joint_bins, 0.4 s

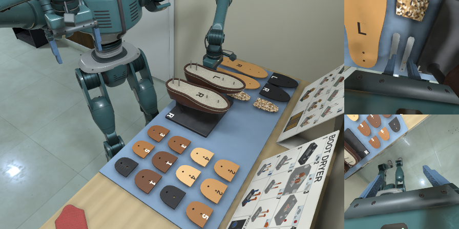R joints 125 58 -91 121 -59 105 -114, 329 -226 389, 0 0 -100, 0 -100 0, 110. L joints 87 77 -117 123 -109 65 -109, 327 333 55, 1 0 -100, 35 -94 0, 29. Torso joints 432. Base. Camera 1035 -387 786, -59 41 -70, 57 82 0

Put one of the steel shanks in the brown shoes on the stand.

128 128 128 128 128 128 128 255 118 112 126 120 122 121 141 68 128 128 128 128
